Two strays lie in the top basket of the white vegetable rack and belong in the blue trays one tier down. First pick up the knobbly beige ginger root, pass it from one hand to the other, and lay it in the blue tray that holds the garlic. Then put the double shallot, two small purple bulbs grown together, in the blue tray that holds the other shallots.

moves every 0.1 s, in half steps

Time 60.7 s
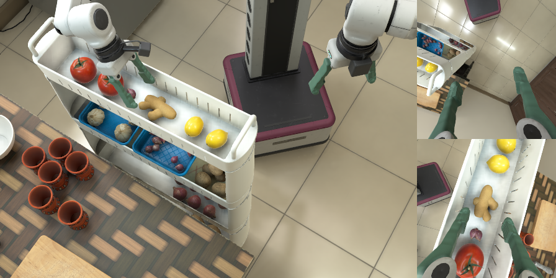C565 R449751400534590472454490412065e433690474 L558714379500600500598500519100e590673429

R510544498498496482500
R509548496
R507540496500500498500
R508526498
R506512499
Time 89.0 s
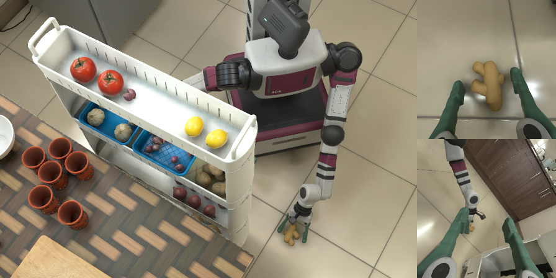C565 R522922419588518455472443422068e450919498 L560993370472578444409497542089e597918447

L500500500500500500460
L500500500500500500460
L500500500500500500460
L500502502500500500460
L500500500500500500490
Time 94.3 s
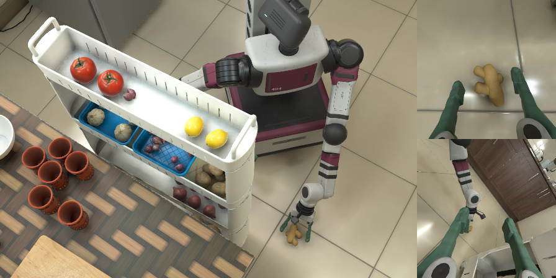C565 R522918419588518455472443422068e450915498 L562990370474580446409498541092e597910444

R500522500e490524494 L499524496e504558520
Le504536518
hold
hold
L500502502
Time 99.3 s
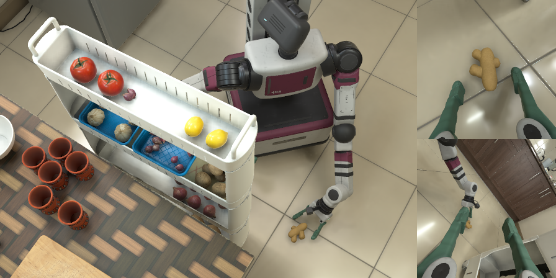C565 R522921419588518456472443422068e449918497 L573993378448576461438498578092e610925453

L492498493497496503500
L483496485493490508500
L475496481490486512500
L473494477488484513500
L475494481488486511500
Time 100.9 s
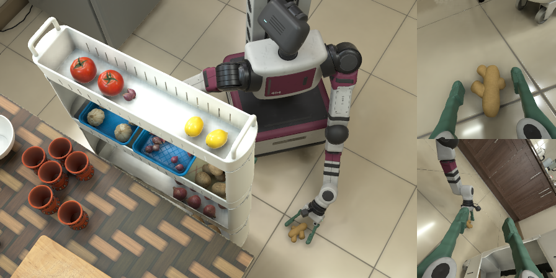C565 R522923419588518456472443422068e449919497 L565993372446564445427498568092e603925452

R500508500 L500506500e500508500
R500508500 L500508500e500508500
R500506500 L500506500e500506500
L500504500e500504500
R500498500 L500500500e500496498
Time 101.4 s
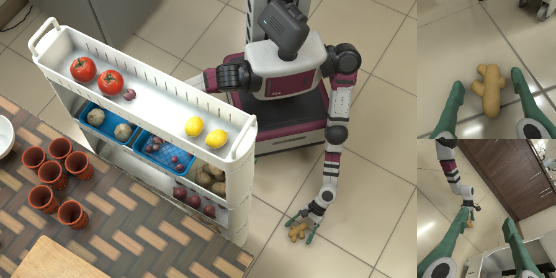C565 R522924419588518455472443422068e449921497 L565994372447564444427499568092e603927452

Le500496498
R500500500
L498500502
hold
L500498502500500502497
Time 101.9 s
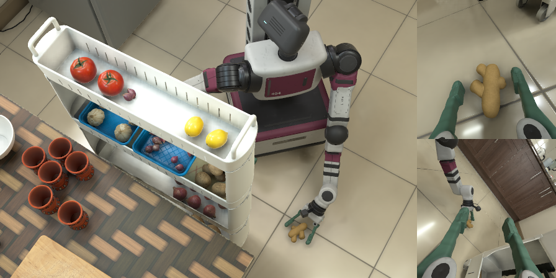C565 R522924419588518455472443422068e449921497 L565994372446564445427498568092e603927452

hold
L500498500500500500460
L500498500500500500460
L500498500500500500460
L500500500500500500460
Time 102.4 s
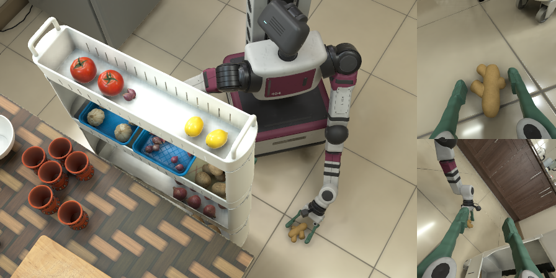C565 R522924419588518455472443422068e449921497 L565993372446564445427498568078e603927453

L500500500500500500460
L500500500500500500460
L500500500500500500460
L500500500500500500490
L500500500500500500490
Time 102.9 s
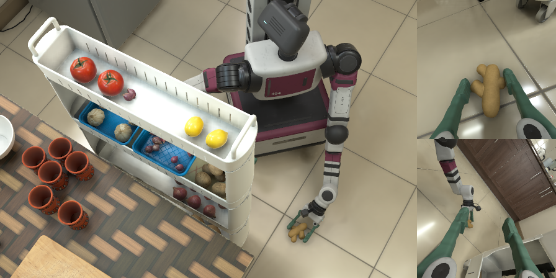C565 R522924419588518456472443422068e449921497 L565993372446564445427498568065e603927453

L500500500500500500490
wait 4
R500496500e502496500 L500496500e499490496
R500484500e502484500 L500484500e499478496
R500472500e500472500 L500470500e500470498
R500472500e500472500 L500470500e500470500
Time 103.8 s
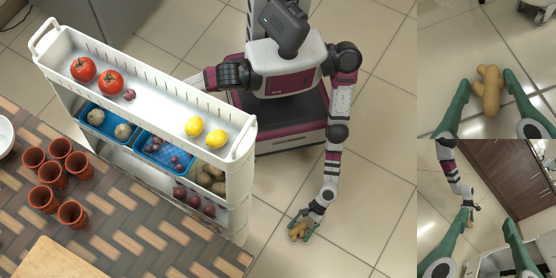C565 R522920419588518456472444422068e449917497 L565990372446564445427498568065e603923452

R500484500e500484500 L500482500e500482500
hold
hold
hold
hold
R500498500
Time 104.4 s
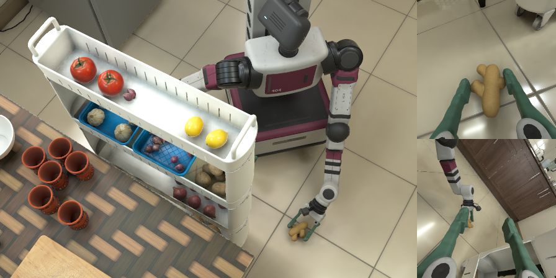C565 R522918419588518456472443422068e449915497 L565988372446564445427498568065e603921452

R500492500e500494500 L500494500e500494500
R500484500e500484500 L500484500e500484500
R500474500e502474502 L500472500e500472500
R500466500e502466502 L500464500e500464500
R500458500e498458500 L500456502e503466505
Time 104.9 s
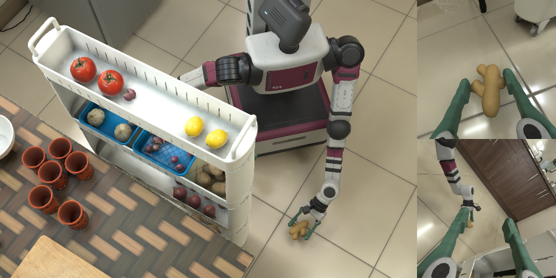C565 R522912419588518455472443422068e449910497 L565981372446564445427498568065e603916452

R500450500e493450497 L500448502e507470513
R500446500e491450498 L502448502e506468511
R500454502e498456500 L500454500e503460503
R500460502e502460502 L500458500e500458498
R500460500e502462502 L500458500e500458498
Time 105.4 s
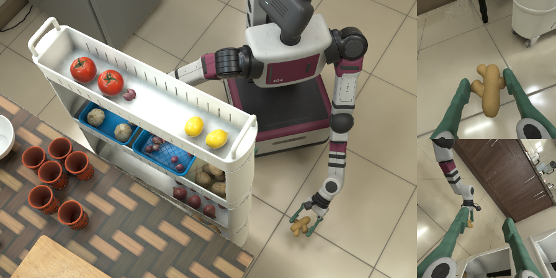C565 R522899419588518456472444422068e448897497 L565968372446564445427498568065e604906454

R500458500e500460500 L500458500e500458500
R500456500e500458498 L500458500e500460502
R500460500e500460500 L500460500e500460500
R500460500e500460500 L500458500e500462502
R500460500e500462500 L500460500e500460500
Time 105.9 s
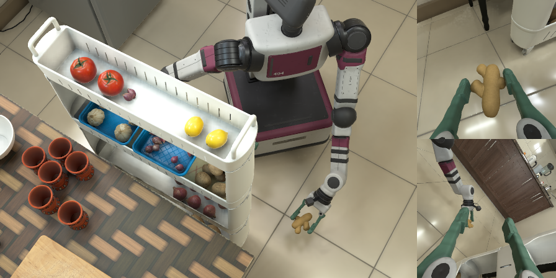C565 R522887419588518456472443422068e447885496 L565956372446564445427498568065e604895454

R500458500e500460500 L500460502e500460500
R500458500e500458500 L500456500e500460502
R500460500e502462502 L500460500e500458498
R500462500e502462502 L500462500e499458496
R500458500e500460500 L498458500e500460502
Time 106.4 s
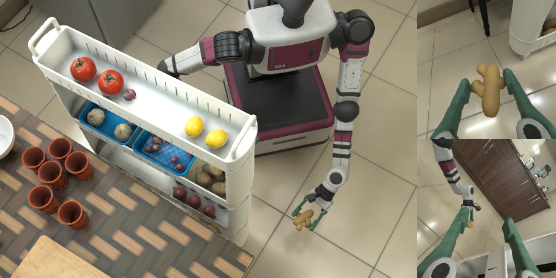C565 R522876419588518455472443422068e448874497 L565945372446564445427498568065e604883454

R500458500e500460500 L500458500e500458500
R500458500e500460500 L500458500e500458500
R500462500e502462502 L500460500e500458498
R500458502e500460500 L500458500e500460500
R500460500e500460500 L500460500e500460500
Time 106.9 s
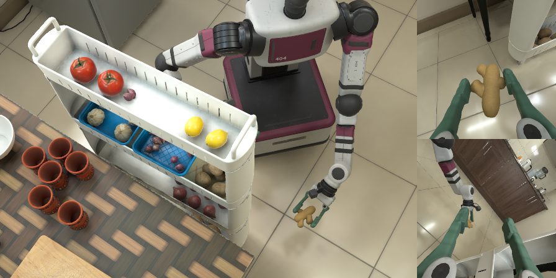C565 R522864419588518456472443422068e447863497 L565934372446564445427498568065e604872454

R500466500e505466503 L500466500e498454492
R500476500e511476506 L500476500e495450485
R500486500e507486505 L500486500e496468489
hold
hold
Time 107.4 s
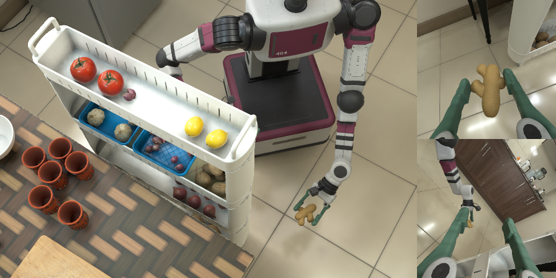C565 R522860419588518455472444422068e449857497 L565930372446564445427498568065e603863452

hold
hold
L500496500
R500494500 L500492500e500496500
R500488500 L500488500e499486496
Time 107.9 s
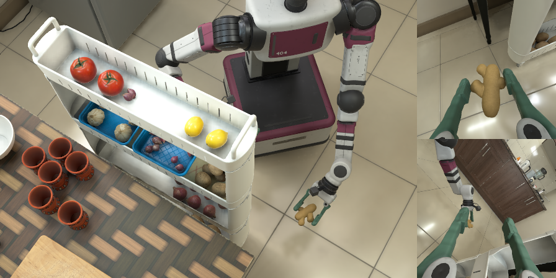C565 R522859419588518456472443422068e449856497 L565929372446564445427498568065e603863453

R500482502e500482500 L500482500e500480498
R500476502e500476500 L500476500e500476500
R500468500e500470500 L500468500e500468500
R500464500e500464500 L500462500e500462500
R500458500e500460500 L500456500e503464503
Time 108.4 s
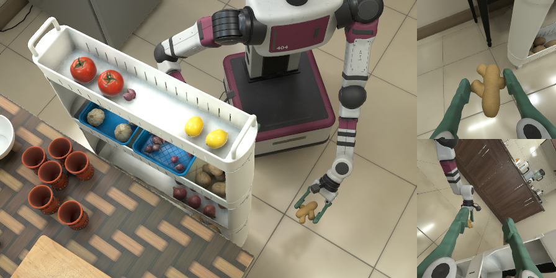C565 R522851419588518456472443422068e449849497 L565920372446564445427498568065e603855452

R500452500e495454497 L500452500e504468509
R500450500e493452495 L502450502e506470511
R500454500e496456499 L500452502e504466507
R500456500e500458500 L500456500e500460502
R500458500e500460500 L500460500e500458500
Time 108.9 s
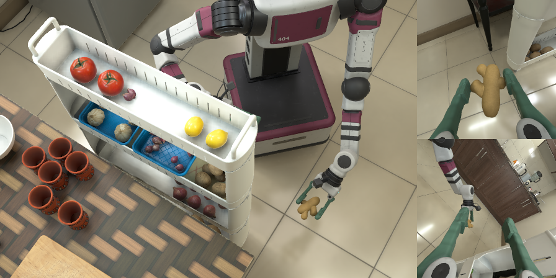C565 R522838419588518455472443422068e447836496 L565908372446564445427498568065e604845454

R500460502e500460500 L500460500e500460500
R500458502e500460500 L500458500e500462502
R500458500e500460500 L500458500e500462502
R500460500e502462500 L500460500e500460500
R500462500e502464502 L500462500e500458498
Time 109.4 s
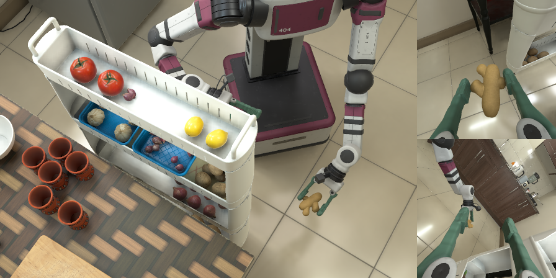C565 R522827419588518456472443422068e447825496 L566896372446564445427498568065e604834454

R500460500e500460500 L500460500e500460500
R500460500e500460500 L500458500e500462502
R500460500e502462500 L500460502e500460500
R500458500e500460500 L500458502e500460500
R500458500e500460500 L500458500e500458500
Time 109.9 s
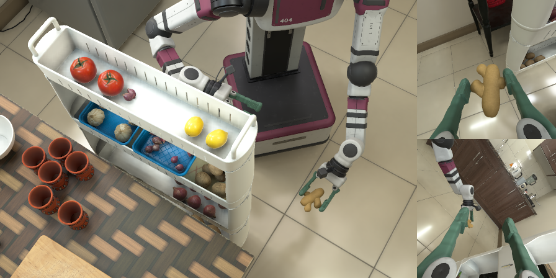C565 R522816419588518456472443422068e447814496 L565885372446564445427498568065e604823455

R500460502e502460502 L500460500e500456498
R500458502e500458500 L500456500e500458500
R500458500e500458500 L500456500e500458500
R500456500e500458498 L500456500e500458500
R500458500e500460500 L500458500e500458500
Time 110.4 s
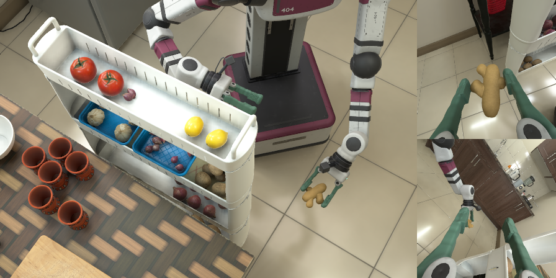C565 R522804419588518456472443422068e447802496 L565873372446564445427498568065e604812454

R500460500e502462500 L500462500e500458498
R500462500e502462502 L500462500e500458498
R500458500e500460500 L500458500e500460502
R500456500e498458498 L500454500e501462504
R500458502e500460500 L500458500e500460500
